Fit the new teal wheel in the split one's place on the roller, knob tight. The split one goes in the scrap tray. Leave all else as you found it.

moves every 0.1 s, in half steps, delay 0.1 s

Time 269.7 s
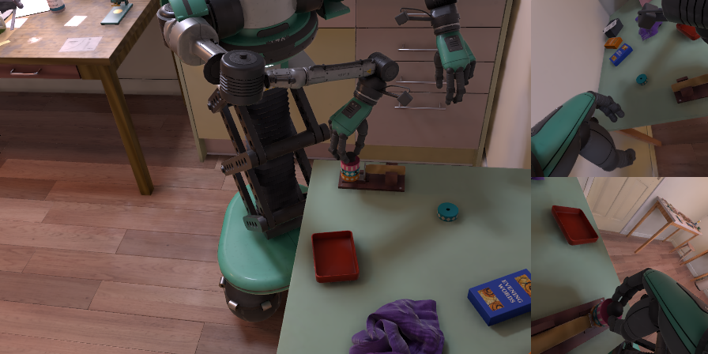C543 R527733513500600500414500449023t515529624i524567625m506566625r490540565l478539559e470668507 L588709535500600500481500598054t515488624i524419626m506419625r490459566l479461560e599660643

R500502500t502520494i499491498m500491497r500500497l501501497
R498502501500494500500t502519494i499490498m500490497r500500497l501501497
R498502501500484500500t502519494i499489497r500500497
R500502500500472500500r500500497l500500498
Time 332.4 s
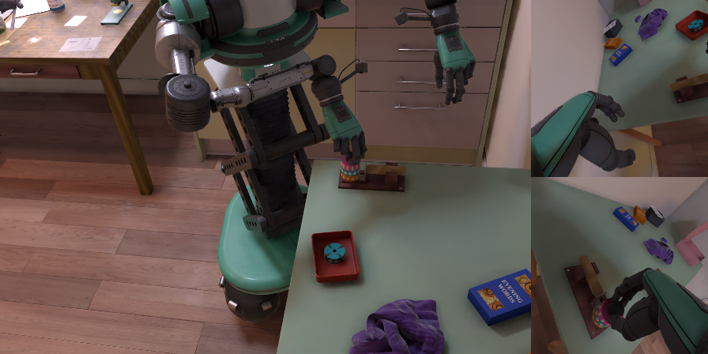C543 R528733513502600500522500402018t513531624i524563625m505564625r490542556l478542551e446676498 L588709535500600500482500598054t515488624i524419626m507419625r490460566l478461560e599659643

R502500499501610504500e601486528
R502500499501606504500e591456529
R500500500501604502500t505525490i497488496m500487494r500501499e579444530
R499498498501600502500e562466529
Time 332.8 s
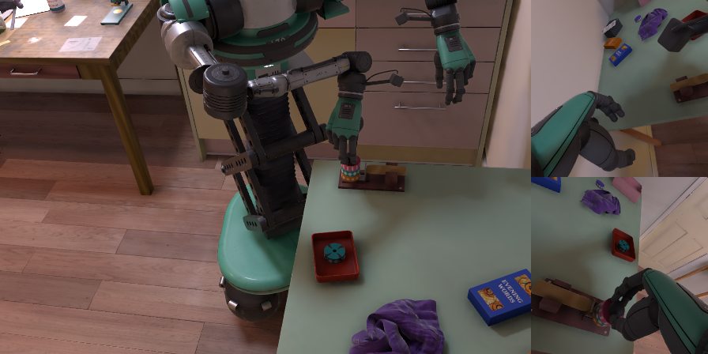C543 R528733512501600499446500416017t513531623i524563625m505564625r490542556l478542551e465670504 L588709535500600500482500598054t515488624i524419626m507419625r490460566l478461560e599659643

R499498498502594501500e546492525
R500498500502568501500e528498517
R501498502502532501500
hold
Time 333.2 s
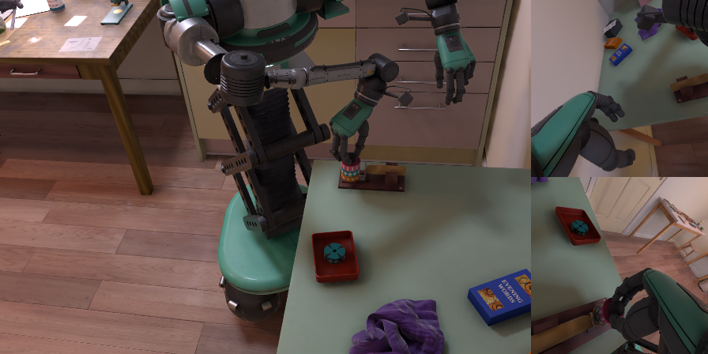C543 R528733512501600499413500451017t514532623i523564625m505565625r490543556l478542551e471668508 L588709535500600500482500598054t515488624i524419626m507419625r490460566l478461560e599659643

R499500502
hold
hold
R500498500500498500500t503518494i498490497m501490496
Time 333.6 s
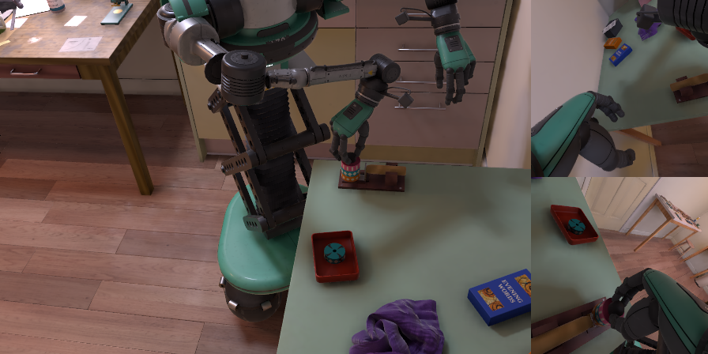C543 R528733512500600500413500451018t514531623i524564625m505564625r490543556l478542551e471668508 L588709535500600500482500598054t515488624i524419626m507419625r490460566l478461560e599659643

R500498500500494500500t501505499i500497499m500497499
R500498500500492500500t500499500i500501500m500501500
R501500502501490502500t500499500i500501500
R501500502501480502500t500498500i499502500m500502500e495504497
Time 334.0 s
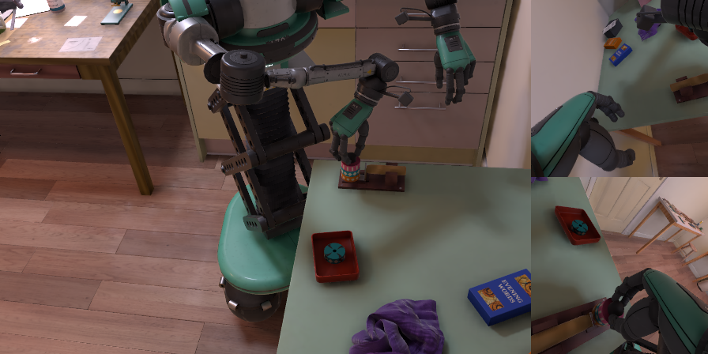C543 R528733512500600500416500446021t515529624i524566625m505566625r490543556l478542551e471668508 L588709535500600500482500598054t515488624i524419626m507419625r490460566l478461560e599659643

R500500500500466500500t500498500i500502500m500502500
R500500500500444500500t500494500i500505500m500505500r500499502l500499501
R501498502498424501500i500505500m501506500r500498504l500499503
R499498502498408501500t500495500i500503500m501503500r500498507l500499504
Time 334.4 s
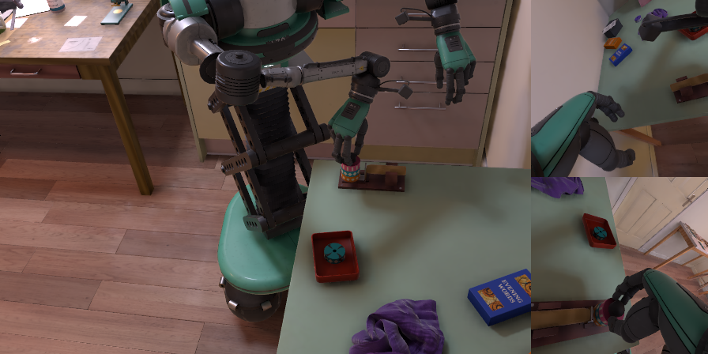C543 R528733512500600500443500418031t515525624i524571625m505571625r490542557l478541552e467665505 L588709535500600500482500598054t515488624i524419626m507419625r490460566l478461560e599659643

R499500502500400500500m501500500l501498506
R499500502500394500500t500499501
R499498502500394500500r500500502l500500502e423462475
R499498502500394500500r500500502l500500502
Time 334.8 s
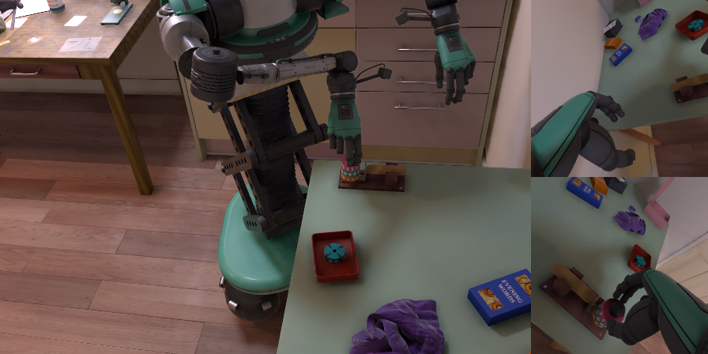C543 R528733513500600500526500403034t515522625i524572625m506571625r490541563l478540557e453658500 L588709535500600500482500598054t515488624i524419626m507419625r490460566l478461560e599659644

R499498502500394500500r500500502e406472482
R496500501500396500500r500500502
R498498501499400498500e415480494
R498500499499408498500
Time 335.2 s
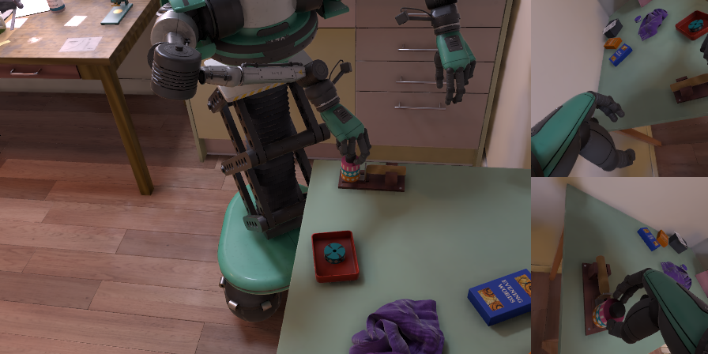C543 R528734514500600499586500448034t515523625i524572625m506571625r490540566l478539559e435653497 L588709535500600500482500598054t515488624i524419626m507419625r490460566l478461560e599659643

R498500499500416500500e460472505
R498498499502424501500
R499498498502432499500
R503496495499440498500e499488502
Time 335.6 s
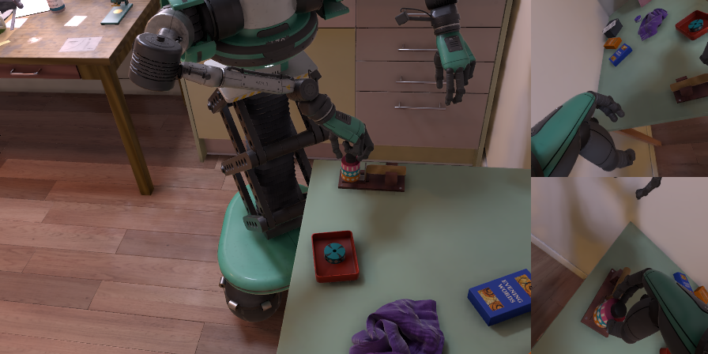C543 R527734514500600499600500501034t515523625i524572625m506571625r490541566l478539559e429647498 L588709535500600500482500598054t515488624i524419626m507419625r490460566l478461560e599659643

R502498493499446498500e492530494
R501498496500444500500e482574486
R499500496500434500500e482604486
R498502499500426500500
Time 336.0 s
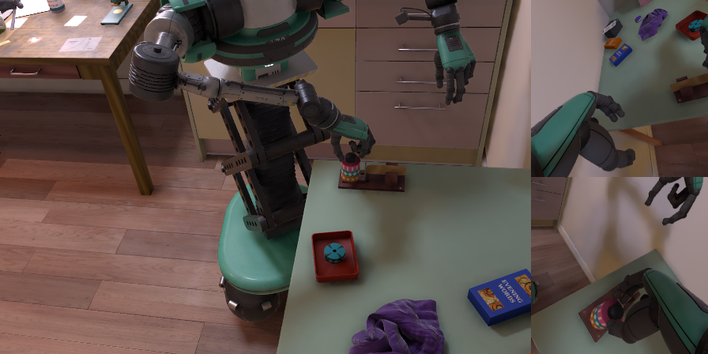C543 R528733513500600499592500538034t515523625i524571625m506571625r490541566l478539559e427660496 L588709535500600500482500598054t515488624i524419626m507419625r490460566l478461560e599659643

R498500499500416500500
R499498498498404501500
R500500500498394501500
R502500499498392501500e596516511
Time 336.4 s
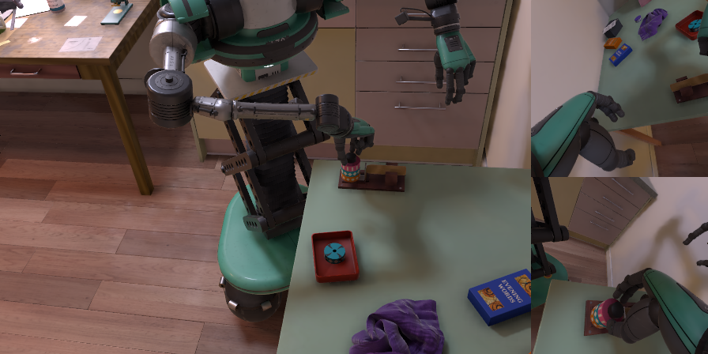C543 R527733513500600500547500588034t515523625i524571625m506571625r490541566l478539559e437672496 L588709535500600500482500598054t515488624i524419626m507419625r490460566l478461560e599659643

R502500499498392501500
R501500498499392502500e605496527
R501502498497392503500e605484534
R501500498496392501500
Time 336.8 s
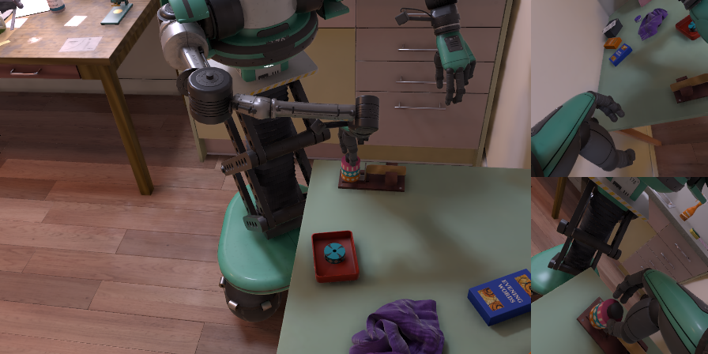C543 R527733512501600501469499595034t515523625i524571625m506571625r490541566l478539559e458671502 L588709535500600500482500598054t515488624i524419626m507419625r490460566l478461560e599659643

R501500498496392501500
R501500498496392501500e561502533
R501500498494392502500
R502500499494392502500
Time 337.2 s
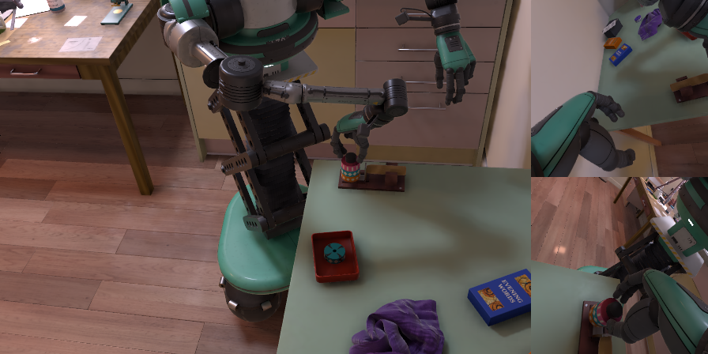C543 R528733512500600502411500545034t515523625i524571625m506571625r490541566l478539559e471671508 L588709535500600500482500598054t515488624i524419626m507419625r490460566l478461560e599659643

R502498499494422502500
R501498498496466501500
hold
hold
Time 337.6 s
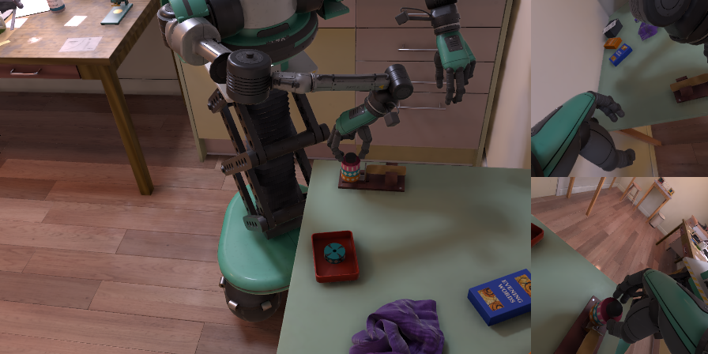C543 R528733512500600500401500511034t515523625i524571625m506571625r490541566l478539559e474669510 L588709535500600500482500598054t515488624i524419626m507419625r490460566l478461560e599659643

hold
R500500500
Rt500505500i500496500m500497500
R498500501500502500500t500506500i500491500m500491500
R498500501500504500500t500506500i500490500m500490500
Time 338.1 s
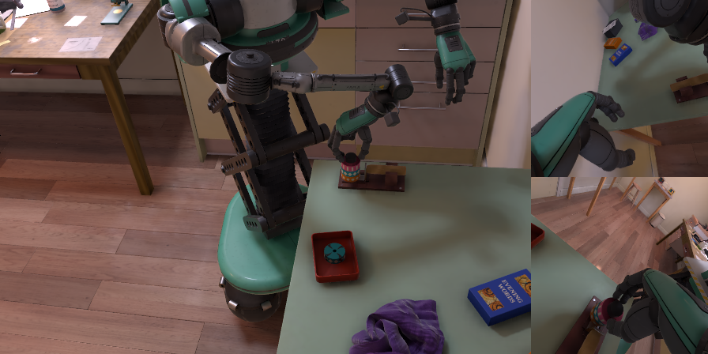C543 R528733512500600500401500512026t515526625i524567625m506568625r490541566l478539559e474669510 L588709535500600500482500598054t515488624i524419626m507419625r490460566l478461560e599659643

Rt500505500i500495500m500495500
Rt500502499m500499499
Rt502514496i499494498m500495497r500500499l501500499
R500500500500510500500t503524491i498488496m500489495r500500497l501500497
R500498500499538498500t503529488i497485494m500486494
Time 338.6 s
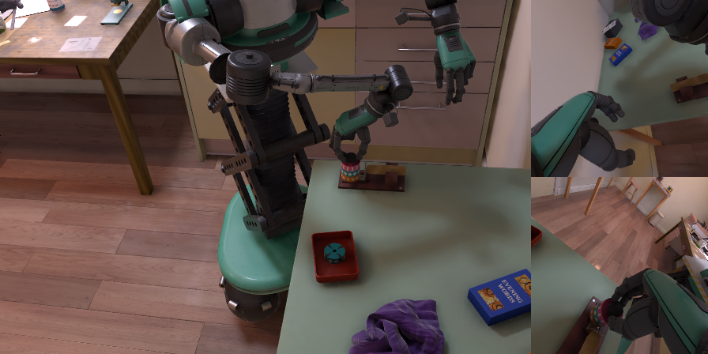C543 R528733512500600500401500514019t515529624i524564626m506564625r490541565l479539559e473670510 L588709535500600500482500598054t515488624i524419626m507419625r490460566l478461560e599659643

R498498499499564498500t503528489r500500497e485510492
R498498499502576499500i497485494m499486494r500500497l501501498
R498498501502578499500t504528489i498485495l501501498
R498500501500578500500r500500497l500500498e463512479
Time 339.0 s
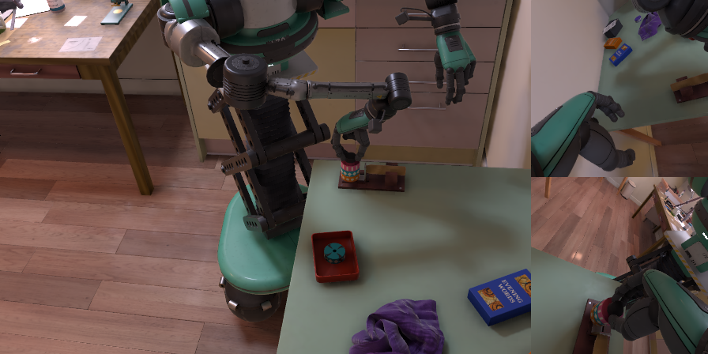C543 R528733512500600500418500557018t514530624i523563625m506563625r490540561l479540555e469673507 L588709535500600500482500598054t515488624i524419626m507419625r490460566l478461560e599659643

R498498499500578500500l500500498
R498498501501576498500r500501497l500500498
R498498501501570498500
R498496501502550499500r500501498l500501498e460502484
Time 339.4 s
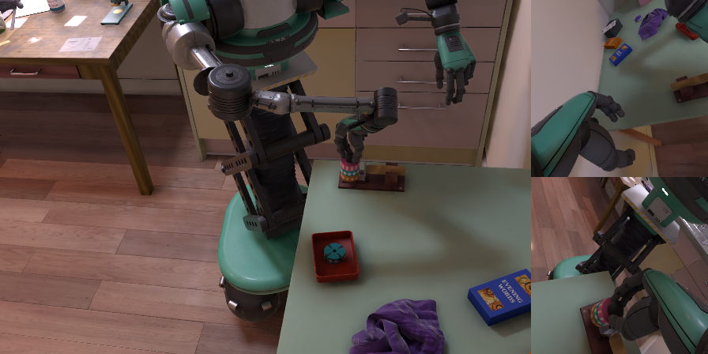C543 R527734512500600499468501595018t514530624i524563625m506563625r490541558l479540553e459676502 L588709535500600500482500598054t515488624i524419626m507419625r490460566l478461560e599659643

R498498501502532499500
R501498502500526500500
R499498502500526500500t505528489r500501499
R498498501499524498500
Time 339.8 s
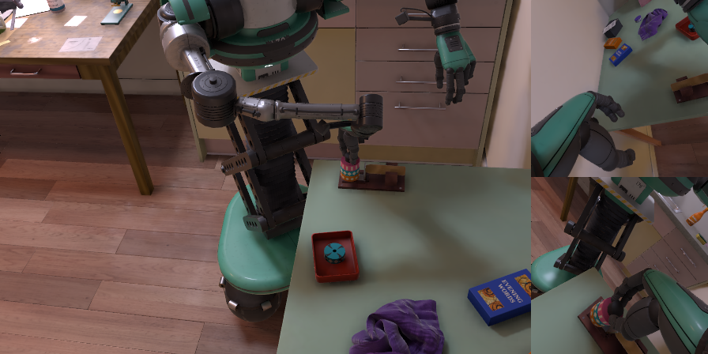C543 R527733512500600500487500599018t514530624i524563625m506563625r490541557l478541551e453676500 L588709535500600500482500598054t515488624i524419626m507419625r490460566l478461560e599659643

R498498501500530500500
R498498501500548500500e455498487
R498498501501564498500
R498498501501570498500
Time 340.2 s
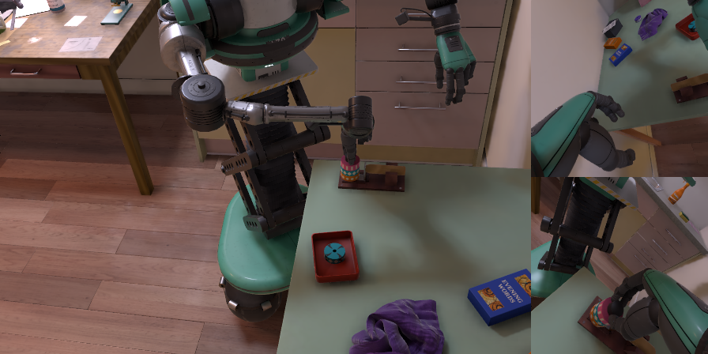C543 R527734512500600499517501599018t515530624i524563625m506563625r490542556l478541551e444676498 L588709535500600500482500598054t515488624i524419626m507419625r490460566l478461560e599659643

R499498502502572499500e433492491
R499498502500572500500
R501498502499570498500
R501498502501570498500
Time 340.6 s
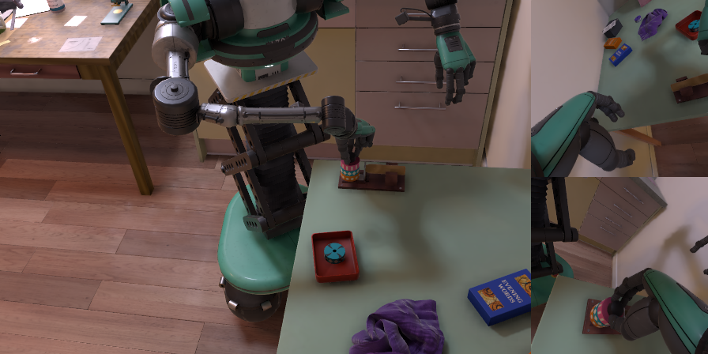C543 R527734513499600499565501576018t515530624i524563625m506563625r490542556l478541551e431674496 L588709535500600500482500598054t515488624i524419626m507419625r490460566l478461560e599659643

R501496502501570498500e456470499
R501498502500570500500
R501498504500570500500
R501498504502570499500
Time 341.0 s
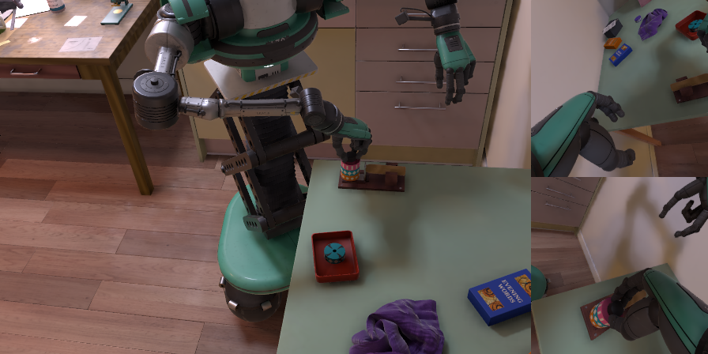C543 R527734513500600499596501528017t515531624i525563625m506563625r490542556l478541551e424667496 L588709535500600500482500598054t515488624i524419626m507419625r490460566l478461560e599659643

R501498502502570499500
R501500502502570499500
R501500502500570500500
R502498501500572500500
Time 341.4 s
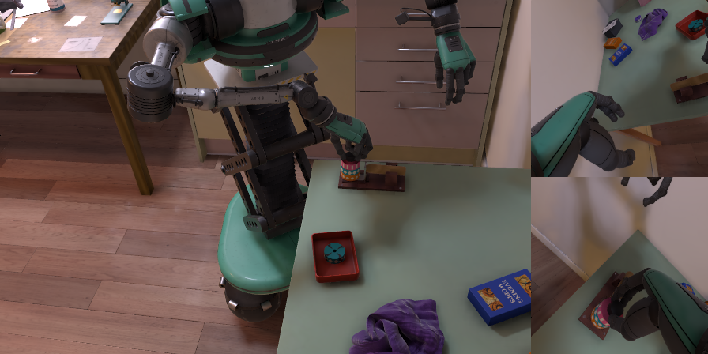C543 R527734513500600500599500483017t515530624i525563625m506563625r490542556l478541551e424667496 L588709535500600500482500598054t515488624i524419626m507419625r490460566l478461560e599659643

R504498499499572498500
R502500499500572500500e543516499
R502500499502572499500
R502500501502572499500
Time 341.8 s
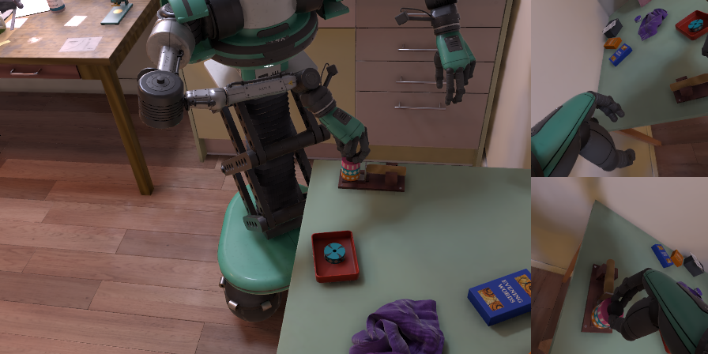C543 R528733513500600500577499436017t515530624i525563625m506563624r490542556l478541551e432671496 L588709535500600500482500598054t515488624i524419626m507419625r490460566l478461560e599659643

R502500499501572502500e568516504
R504500499501572502500
R504500499501572502500
R502500499501572502500e565520518
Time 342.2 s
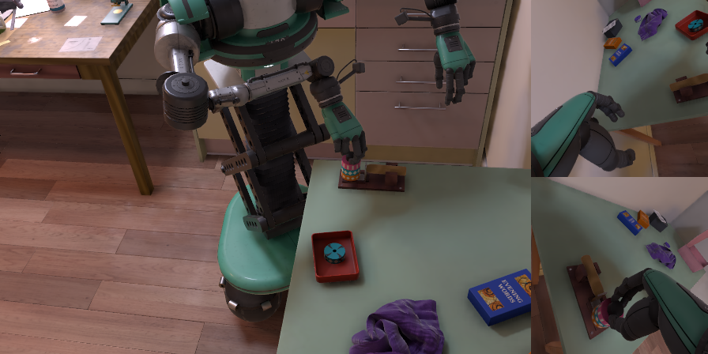C543 R528733513501600499534499406017t514530624i524562625m506563624r490542556l478541551e445675498 L588709535500600500482500598054t515488624i524419626m507419625r490460566l478461560e599659643

R502502499502570501500e563512520
R502502501502570501500e563492518
R502502501502572501500e563474518
R502502501502572501500i497485494m500487495r499501499l500501500e562464521
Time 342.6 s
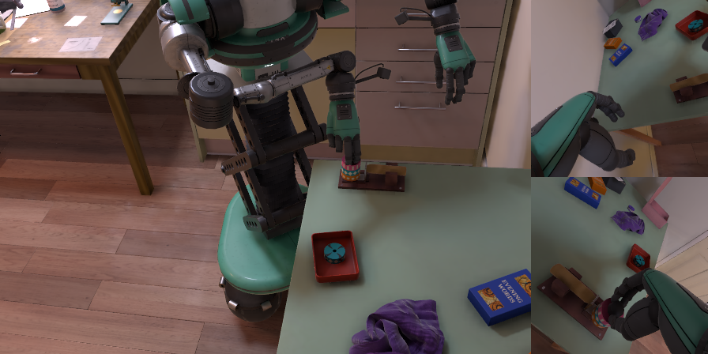C543 R528733512501600499476500403017t514530624i524562625m506563624r490542556l478541551e458673502 L588709535500600500482500598054t515488624i524419626m507419625r490460566l478461560e599659643

R502500499502570501500e556462522
R502500499502570501500e550464524
R502500499502572499500
R502500499502572499500e532510518
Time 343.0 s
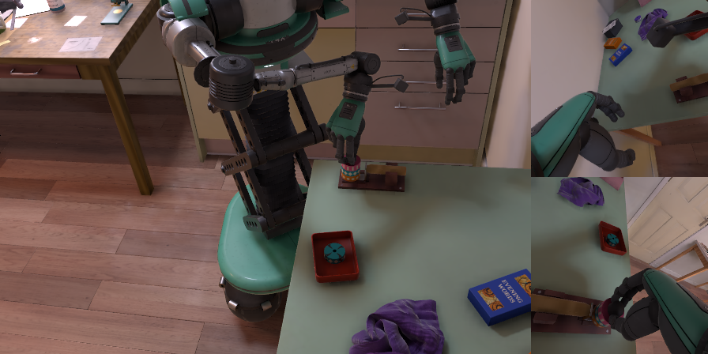C543 R528733512501600499431500428017t514531624i525563625m506563625r490543556l478542551e468668506 L588709535500600500482500598054t515488624i524419626m507419625r490460566l478461560e599659643

R501500502502562501500e527506515
R501500502502536501500
hold
hold
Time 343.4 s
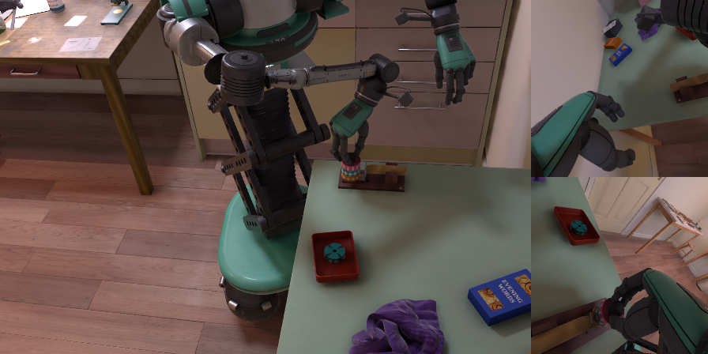C543 R528734512500600499413500450017t513531624i525563625m506563625r490543556l478542551e471669508 L588709535500600500482500598054t515488624i524419626m507419625r490460566l478461560e599659643

R501500502502498499500t504519494i498490497m500491497
R502500501500496500500t501505499i499498499m500498499
R502500501500494500500t500499500i500501500m500501500
R501500502500490500500t500499500i500501500m500501500
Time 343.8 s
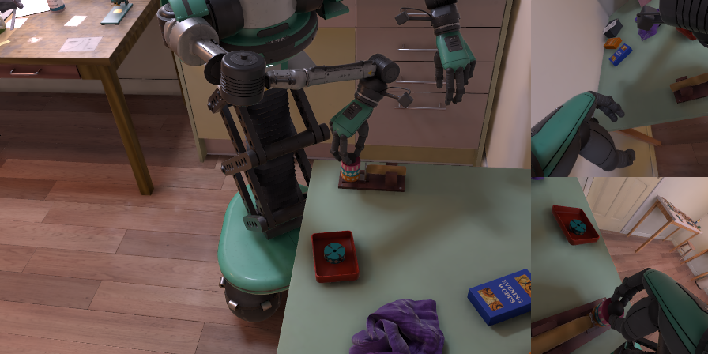C543 R528734512500600499414500449019t514530624i525564625m506564625r490543556l478542551e471668508 L588709535500600500482500598054t515488624i524419626m507419625r490460566l478461560e599659643

R500500500501480502500t500498500i500501500m500501500
R500498500501466502500t500498500i500501500m500502500e488504493
R501498502500444500500t500493500i500506500m500507500r500499502l500499501
R501498502500424500500t501494500i499506499m501507500r501497503l501498505
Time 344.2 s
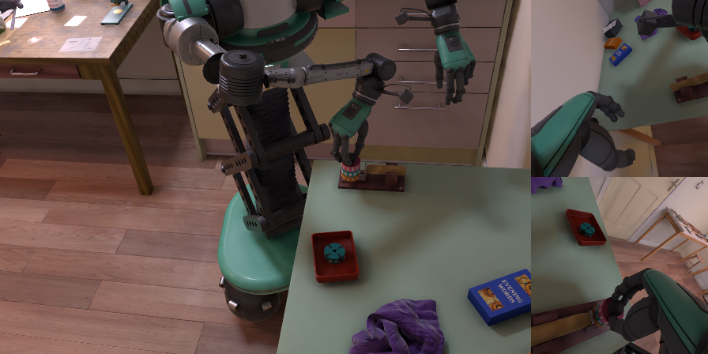C543 R528733512500600500426500433025t513528624i525567626m505567625r490543556l478542551e468668506 L588709535500600500482500598054t515488624i524419626m507419625r490460566l478461560e599659644

R501498502500412500500i499504499r500498506l500499503
R501500502500406500500i499501500m501500500r500499504l501498505e450462476
R499500502498402501500l500500503
R499498502498402501500r500500502e432462477
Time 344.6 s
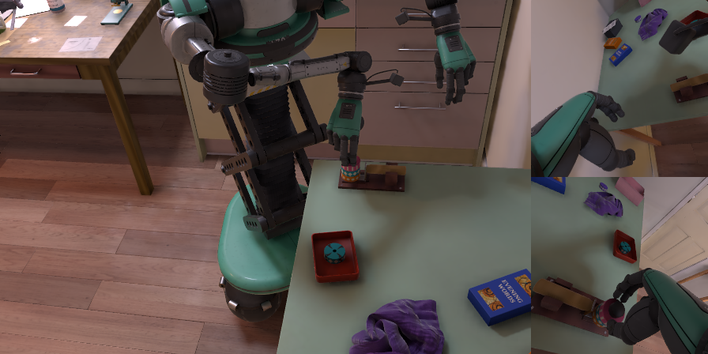C543 R529734512500600500484500401035t514522624i524572625m507572625r490540561l478540556e458661501 L588709535500600500482500598054t515488624i524419626m507419625r490460566l478461560e599659643

R497498503500402500500r500500502l500500502
R496498501500402500500r500500502e417474483
R498500501500404500500r500500502
R498500501500406500500r500500502l501500501e424482494
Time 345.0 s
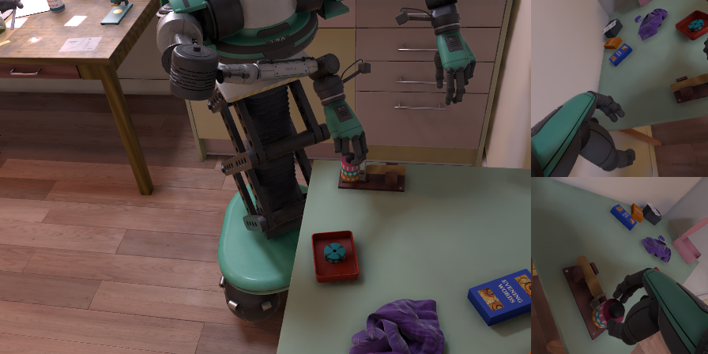C543 R528733513500600499554500416034t514522624i524572625m507571625r490540564l478540558e441655497 L588709535500600500482500598054t515488624i524419626m507419625r490460566l478461560e599659644

R498500499500412500500r500500502
R498498499500422500500l501499501
R499498498499452498500
hold
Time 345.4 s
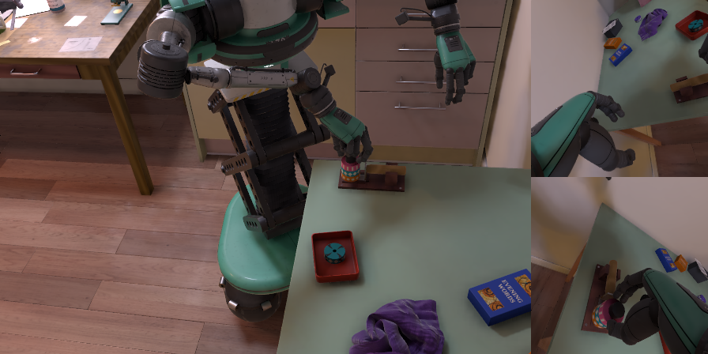C543 R528733513500600499593499464034t514522624i524572625m507571625r490540566l479539560e430652497 L588709535500600500482500598054t515488624i524419626m507419625r490460566l478461560e599659644

hold
hold
R499498496502504501500t501502500i500497500m500497500
R496498495t501507500i500492500m500492500
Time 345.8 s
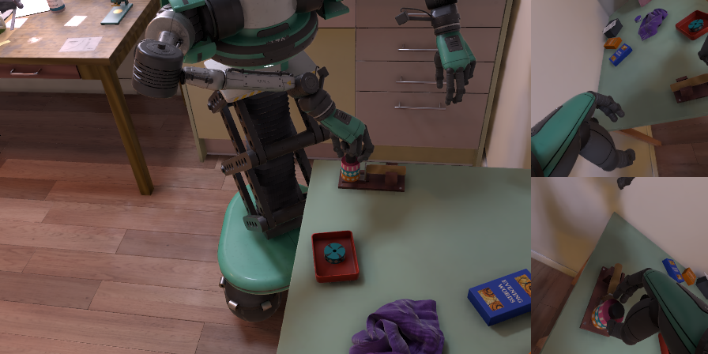C543 R528733513500600499593499465034t514522624i524572625m507571625r490540566l479539560e430652497 L588709535500600500482500598054t515488624i524419626m507419625r490460566l478461560e599659643

R496500495500504500500t500503500i500497500m500498500
Rt501508499i499496499m499497499r500500499l500500499
Rt501518496i499492498m499492497r500500497l500500497
R500498500500504500500t503527491i498487496m499487495l501500497
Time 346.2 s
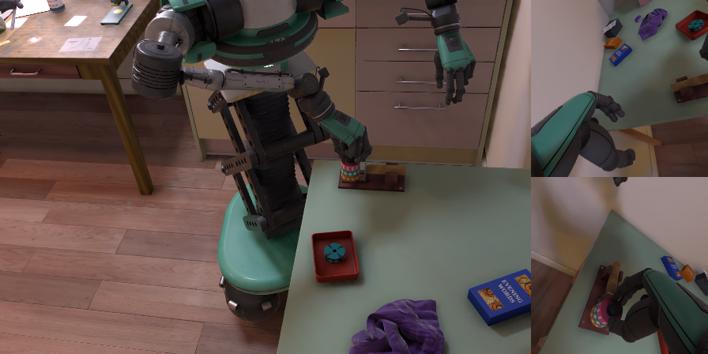C543 R527734512500600500593500462021t515530624i523565625m506565624r490540565l479539559e429652497 L588709535500600500482500598054t515488624i524419626m507419625r490460566l478461560e599659643

R500498500500526500500t503526490i498486496m500488495r500500497e515498500
R502500501500548500500t503526489i498485495m500487495r500500497l501501497
R502500501500562500500
R502500501500568500500r500500497l500500498
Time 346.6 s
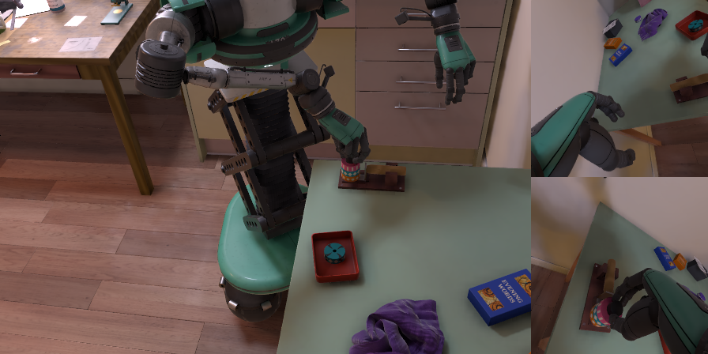C543 R527733512500600500581500441018t513531623i523564625m506564624r490540561l479539555e434654497 L588709535500600500482500598054t515488624i524419626m507419625r490460566l478461560e599659643

R502500499500568500500t506526490r500501497l500500498e559510505
R502500499500568500500
R502500499500570500500t509526490i498488496m499486494r500501498l500501498
R500500500500568500500e561516512
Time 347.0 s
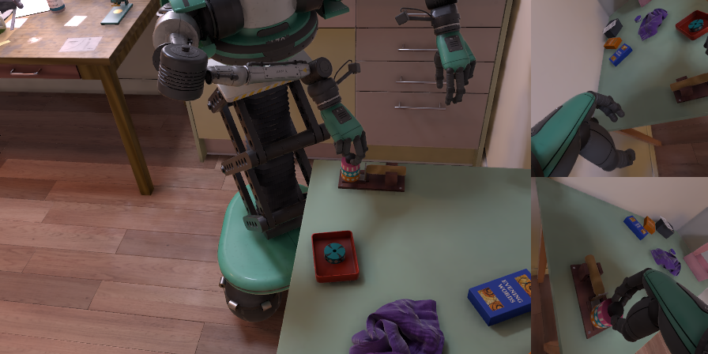C543 R528733512501600500543500410018t510531623i524563625m507565625r490541558l479540553e446657498 L588709535500600500482500598054t515488624i524419626m507419625r490460566l478461560e599659643

R499500498500568500500t513526490m499485494r500501498
R500500500500494500500t516526490l500501499
hold
Rt519527490r499502499l500501499
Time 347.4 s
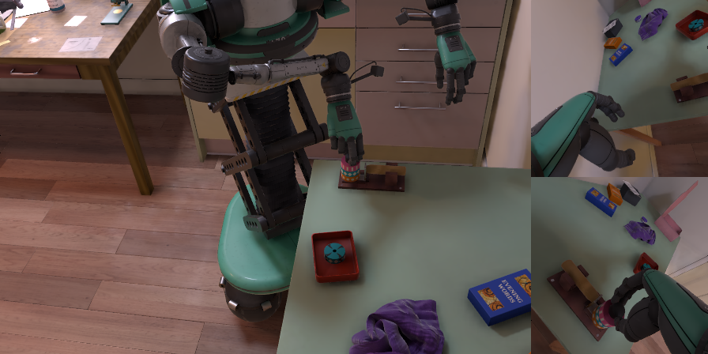C543 R528733512501600500527500404017t508531623i524562624m507565625r490542556l478541551e449658499 L588709535500600500482500598054t515488624i524419626m507419625r490460566l478461560e599659643

hold
hold
Rt515524492i497490497m498487495
Rt507510498i499496499m499494498
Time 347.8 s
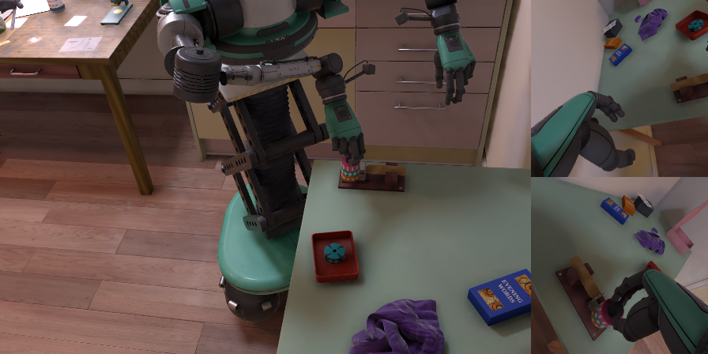C543 R528733513501600500528500404017t509531623i524562625m506565625r490543556l478542551e449658499 L588709535500600500482500598054t515488624i524419626m507419625r490460566l478461560e599659643

Rt500499500i500501500m501500500
Rm501501500
Rt501499500i500502500m500502500
Rt502499500i500502500m500503500
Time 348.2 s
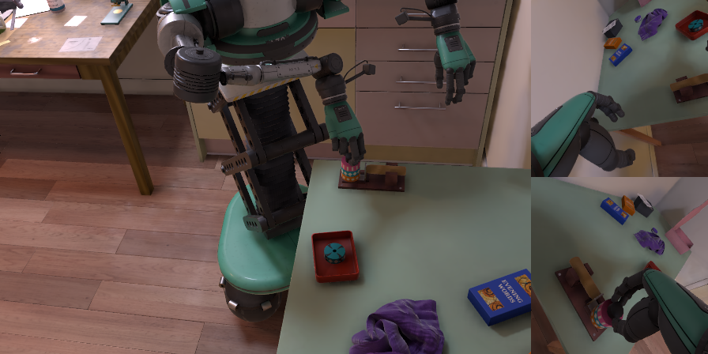C543 R528733512501600500528500404021t507528623i524563625m507566625r490543556l478542551e449658499 L588709535500600500482500598054t515488624i524419626m507419625r490460566l478461560e599659643

Rt502496500i500505500m500505500r500499501l500500501
Rt505489500i500511500m500510500r500498503
Rt506488500r500498506l501498505
Rt504493501i499507501m499505500r500500505l501499503
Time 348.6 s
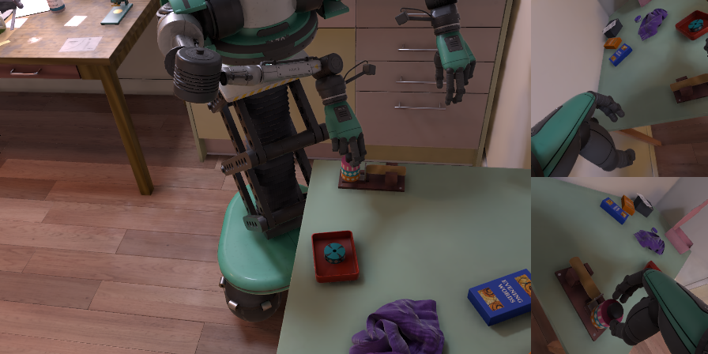C543 R528733512501600500528500404043t513517623i524574625m507576625r490541560l478540554e449658499 L588709535500600500482500598054t515488624i524419626m507419625r490460566l478461560e599659643

Rt502498501r500499503l501498505
Rr500500502l500499504
R498498501t501501500r500500502l500499504
R498484501r500500502
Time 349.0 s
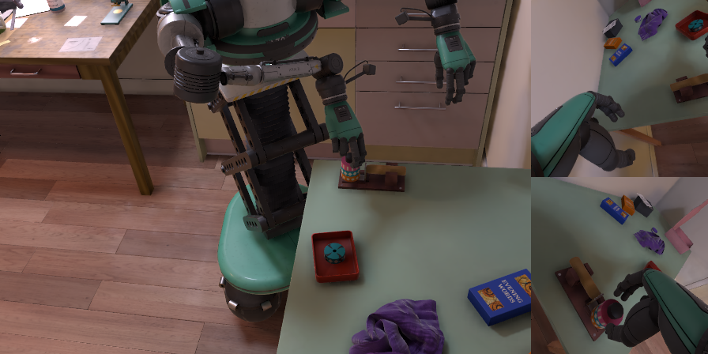C543 R528733512501600500528500404044t514517624i523576626m506577625r490541563l478539558e449658499 L588709535500600500482500598054t515488624i524419626m507419625r490460566l478461560e599659643

R500464500r500500502
R498448501r500500502e490472501
R492440500r500500502e484462502
R477438498r500499501
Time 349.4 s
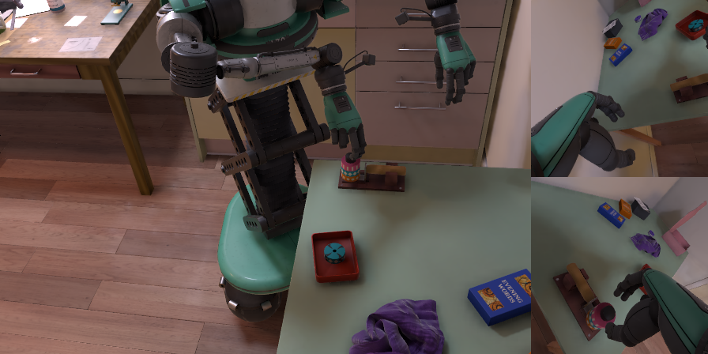C543 R527724512501600500527500404044t515518624i523576626m506577625r490541565l478539559e446653499 L588709535500600500482500598054t515488624i524419626m507419625r490460566l478461560e599659643

R458438497
R439446496
R426452493
R421456492
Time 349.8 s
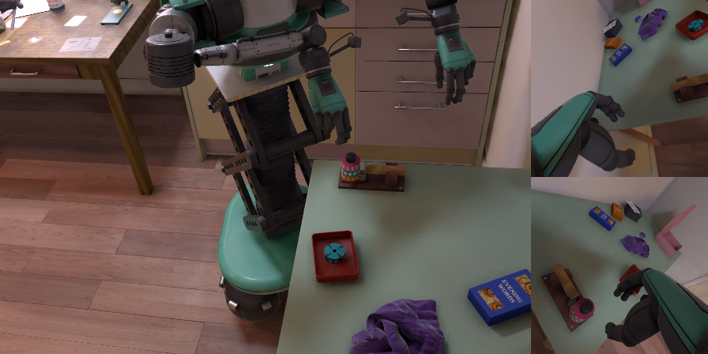C543 R513710511501600500527499404044t515518624i523576626m506577625r490540566l478539559e432648498 L588709535500600500482500598054t515488624i524419626m507419625r490460566l478461560e599659643

R422460494e412482512
R436468495
R455478496
R479488498
